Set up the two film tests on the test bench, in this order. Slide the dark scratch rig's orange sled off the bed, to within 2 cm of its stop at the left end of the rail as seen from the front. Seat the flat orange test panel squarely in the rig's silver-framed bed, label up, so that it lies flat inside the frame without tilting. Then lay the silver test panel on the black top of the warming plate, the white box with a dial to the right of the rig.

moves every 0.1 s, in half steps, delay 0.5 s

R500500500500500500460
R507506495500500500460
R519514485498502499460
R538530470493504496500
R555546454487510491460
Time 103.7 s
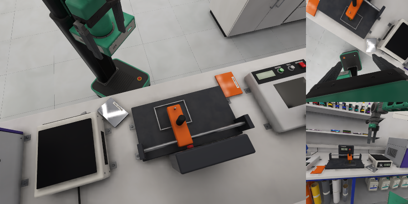C568 R465587333500600500450500413110e425538415

R573558440479514485462
R588568428472520479500
R600574423471522474500
R602576419470522471500
R602576417472522468500
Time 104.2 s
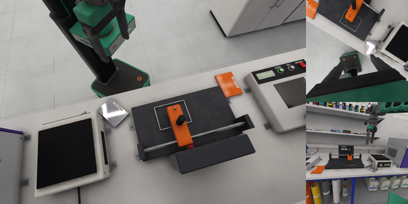C568 R470591329501600497449498414092e427538413

R602574417472520466500
R602574417473520464500
R600574418476518463500
R596572421481514470500
R591570423489508481500
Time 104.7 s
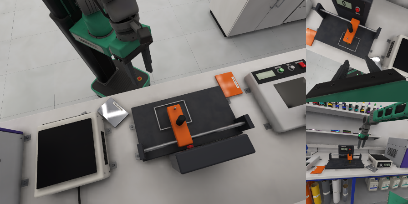C568 R492607312516596476435492425058e431541408

R576566431494502490500
R558556442496500494500
R541540456
R528528467499500497460
R517516480498500499460
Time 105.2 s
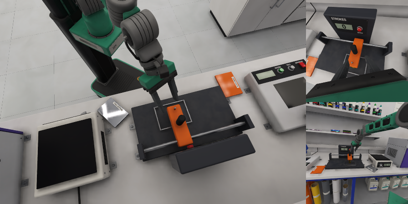C568 R515625293534584457423498436058e439548398

R507506490498500499460
hold
hold
R498500499500500500460
R500500500500500500467
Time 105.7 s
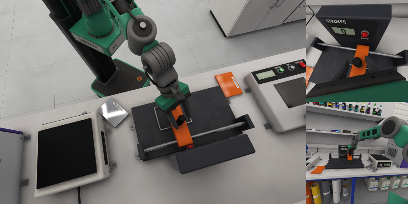C568 R527636281536582456423500436058e449560385

hold
hold
hold
R500500500
hold
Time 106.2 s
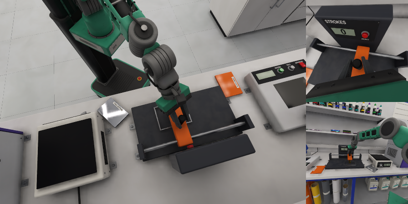C568 R527637281536582456423500436030e450561385

hold
R515500505
R533500510
R559500516
R577500521
R593500525
R603500527
R606500529
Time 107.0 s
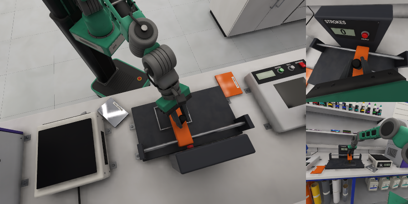C568 R528637281536582456423500437028e450561384

R604500528
R595500526
R581500521
R561500517
R542500510
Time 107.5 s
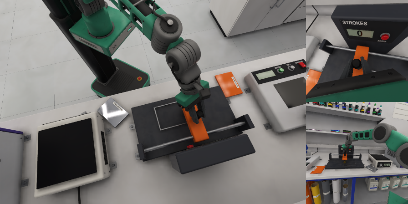C568 R546637286536582456422500437028e460568384

R521500506
R510500503
hold
hold
hold
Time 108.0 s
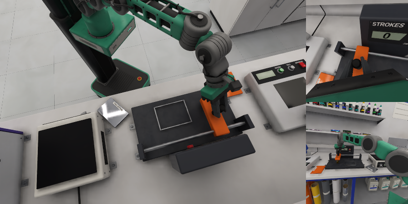C568 R566637291536582456422500437028e473583384

hold
R500500500500500500518
hold
hold
hold
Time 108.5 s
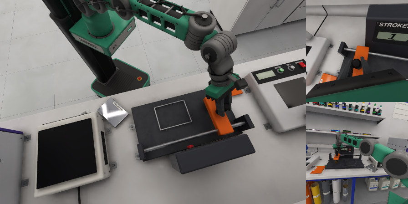C568 R570637292536582456423500437028e475587383

hold
hold
hold
hold
hold
hold
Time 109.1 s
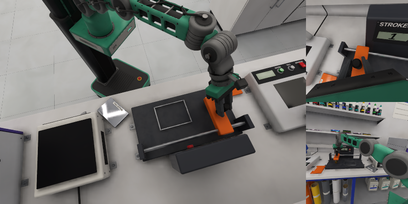C568 R570637292536582456423500437039e475587383

R498498499
hold
R498500499
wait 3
R491492509
R482486522
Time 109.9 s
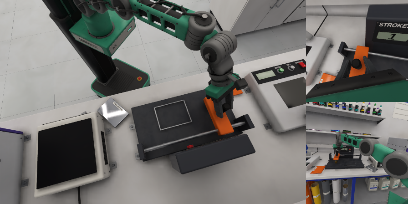C568 R569636292536582456423500437046e475587383

R468478540
R463478555501498498468
R475484566503496499500
R499494573504492500500
R534512580505484503500
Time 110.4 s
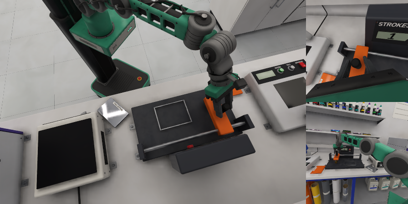C568 R568636293536582456423500437046e475585384

R562526585505476503500
R580538590504472504500
R591544591504470504500
R593548587504470504500
R591550586504470504500
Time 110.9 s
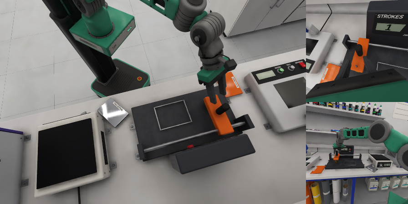C568 R564633307539582458425501434046e466566393

R585560581502470505500
R577572573500472504500
R556580553499480502500
R535578533500490500500
R515562514
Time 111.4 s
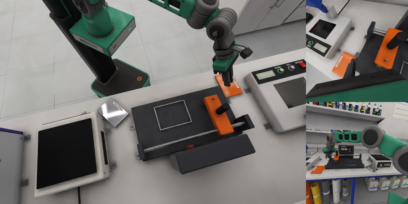C568 R584642329544585471442501418014e474572396

R507544504500500500486
R503524499
hold
hold
R498498499
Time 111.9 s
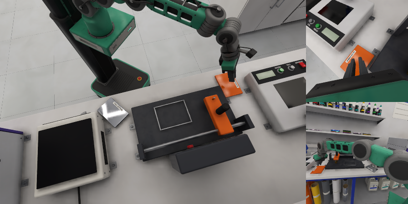C568 R598659343545587478457500410014e484588398

hold
hold
hold
hold
hold
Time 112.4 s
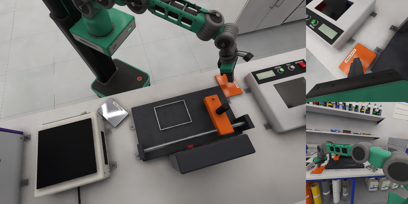C568 R598664343545587478456500410000e485591398

hold
R502500501
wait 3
R500510500
R500522500
R501528498500498500500
R501524498
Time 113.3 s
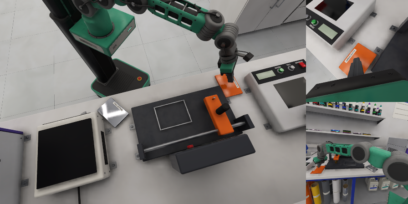C568 R599664343545587478456500410000e485591398

R501520498
R499518502
R497510514
R492506529
R489506544
R486506549
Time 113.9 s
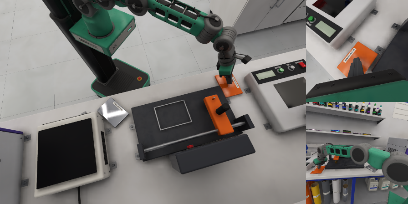C568 R599668343545587478457500410000e485593397

R486506554
R484506554502500501500
R484506553
R479506550
R469506538
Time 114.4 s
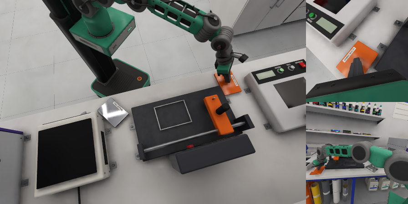C568 R598670347546586478457500410000e485589399

R457506523
R451506504
R448506492
R446506486
R446506484
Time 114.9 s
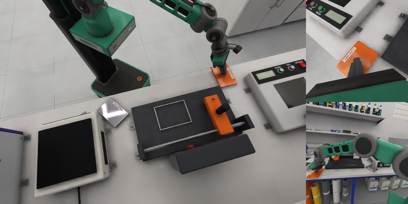C568 R594670359546586478457500410000e482579405

R446506482
R448506483
R448506483
R447506484
R452506485
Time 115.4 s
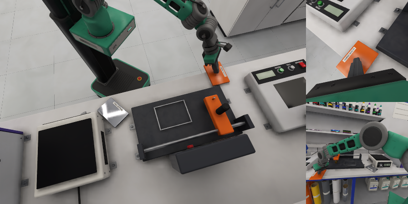C568 R584670360546586478457500410000e475570407

R462506487
R477506493
R487506498
hold
hold
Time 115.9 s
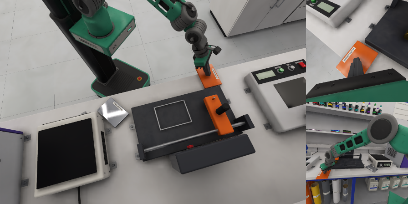C568 R573670356546586479457500410000e468564405

R497496501503502504540
R497486501506508505540
R499482502512516506540
R498486504518524509540
R496492503522530514540
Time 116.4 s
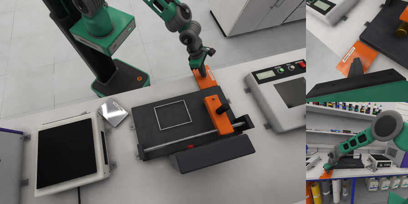C568 R567670354546586479457500410000e465562405

R498492504521532515540
R498492504521534515540
R499492506520534514540
R500492504520534514540
R499494506519534516540
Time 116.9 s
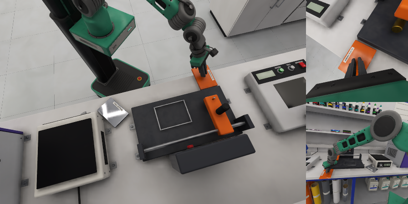C568 R566667355540590481449505414009e466562405

R501494507516532517540
R501494507516534517540
R503494508513534518532
R502494505513534518500
R505494507512532517500
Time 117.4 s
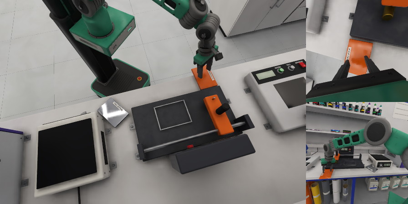C568 R566665356523597489424511436059e471567403

R504494506510528516511
R502496505506518510500
hold
hold
hold
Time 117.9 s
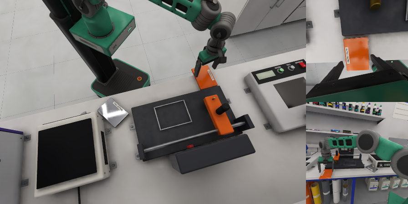C568 R566664357508600496409505458099e479577400

hold
hold
R499514502
R499528502499500502500
R499540502
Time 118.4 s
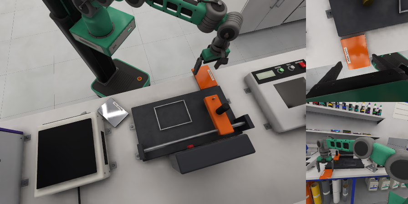C568 R567663358500600500404500471110e483585398

R500540500
R500534500
R500526500
hold
R500506500
hold
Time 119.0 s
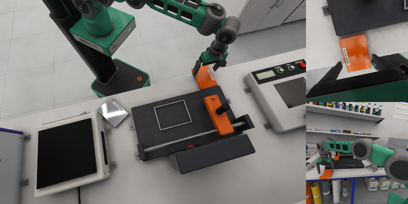C568 R567668359499600500404499471110e484586399

R500500500500500500476
hold
hold
hold
hold
hold
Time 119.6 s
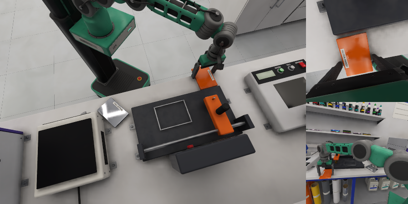C568 R567673359500600500404499471110e484588398

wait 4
R499486502
R499472506
R497448510
R494436512
R483436503500498500500
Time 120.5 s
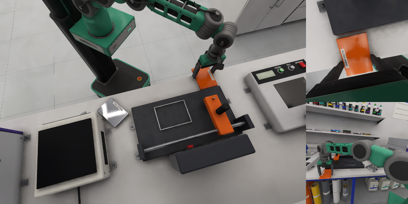C568 R567673359500600500404499471100e484588398

R470448489500492500500
R448466469502476501500
R436480454502460501500
R429492446502450501500
R428496443500444500500
